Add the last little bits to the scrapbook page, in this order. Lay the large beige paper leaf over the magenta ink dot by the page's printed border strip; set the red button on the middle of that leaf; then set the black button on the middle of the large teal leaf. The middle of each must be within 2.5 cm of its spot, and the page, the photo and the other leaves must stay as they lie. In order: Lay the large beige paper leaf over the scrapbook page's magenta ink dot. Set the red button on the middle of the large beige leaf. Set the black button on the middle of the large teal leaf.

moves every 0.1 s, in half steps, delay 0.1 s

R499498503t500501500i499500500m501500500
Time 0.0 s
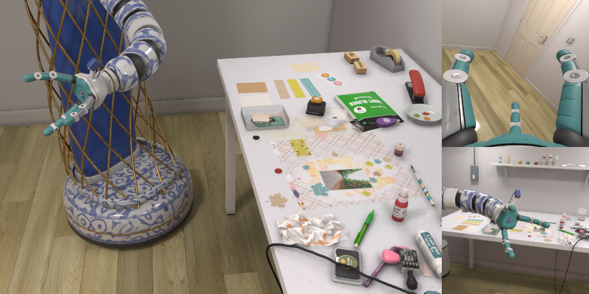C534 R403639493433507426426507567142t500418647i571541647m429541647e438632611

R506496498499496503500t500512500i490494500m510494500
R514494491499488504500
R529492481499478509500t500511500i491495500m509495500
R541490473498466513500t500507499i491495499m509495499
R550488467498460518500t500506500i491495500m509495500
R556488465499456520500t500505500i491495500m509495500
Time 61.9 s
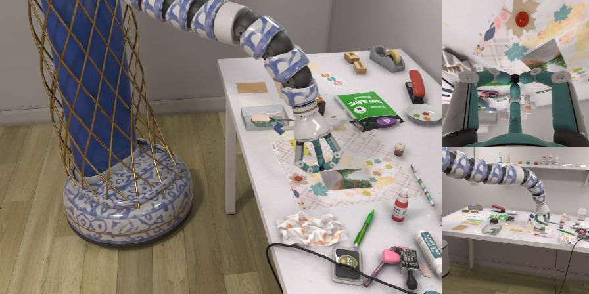C534 R562683495532592478587481545015t500483632i514508632m488506633e487605551

R499550503e502546495
R499548503e503546497
R499546503e503544497
R501532502e501542497
Re501528497
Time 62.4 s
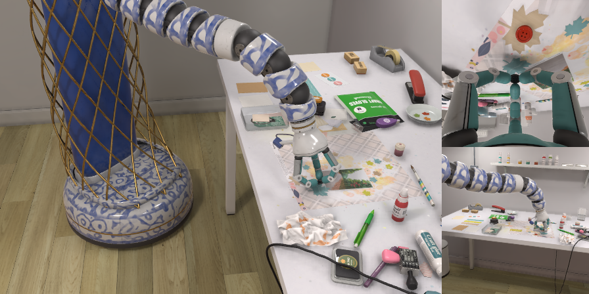C534 R562694495532592478587481545015t500483632i514508632m488506633e487617551

R499504503
R499498503
hold
hold
R501502502
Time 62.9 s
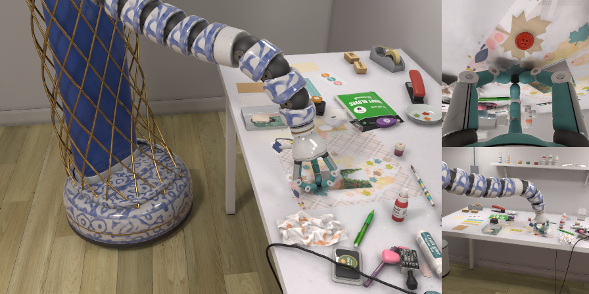C534 R562696495532592477587480545015t500483632i514508632m488506633e487620552

R501504502
R501506502
R499504503
hold
hold
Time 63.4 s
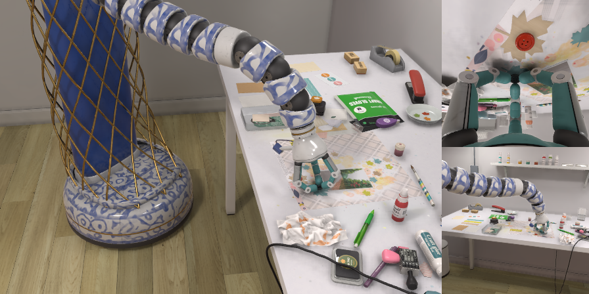C534 R562697495532592477587480545015t500483632i514508632m488506633e487620551

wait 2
Rt500501499i499499499m501499499
Rt500499500i499500500m501500500
Rt500498500i502501500m498501500
Rt500495500i504502500m496502500
Rt500493500i507504500m490506500
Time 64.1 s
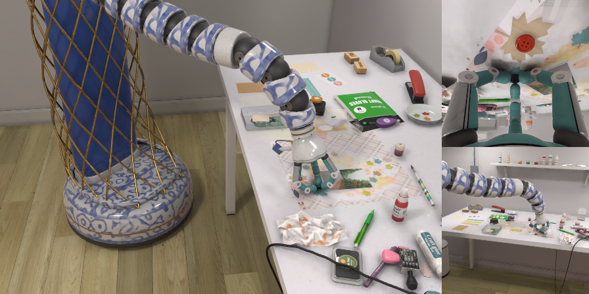C534 R562697495532592477587480545017t500482632i515508632m488507633e487620551

hold
Rt500497501m494504500
Ri502502501
hold
hold
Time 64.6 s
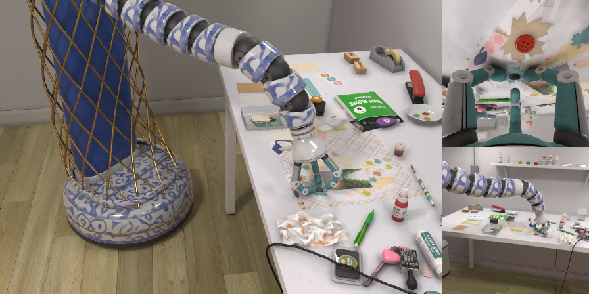C534 R562697495532592477587480545032t500475633i521511632m479512633e487620551

R499494503
R499486503
R499470503t500492501i510506504m490506504
R499454503t500489504
R494438506499500498500i509505504
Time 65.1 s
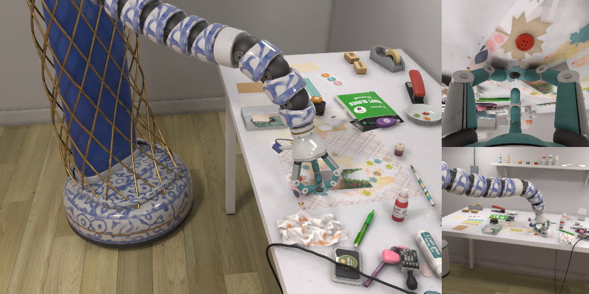C534 R562696495532592478587481545036t500474633i522513633m478513633e487620552

R485428516e481504519
R468426529497500499500t500498501e474516535
R454434542e470524553
R442442551499500498500e466526565
R439450554e473524571
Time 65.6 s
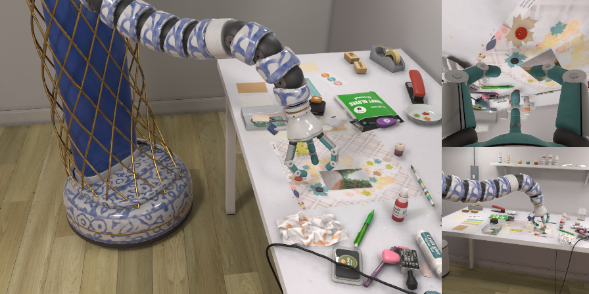C534 R557681500533591476587480545056t500464637i531518637m469518637e481624561

R440456551
R445466547500500500500
R453472540
R463482532500500500500
R474486522
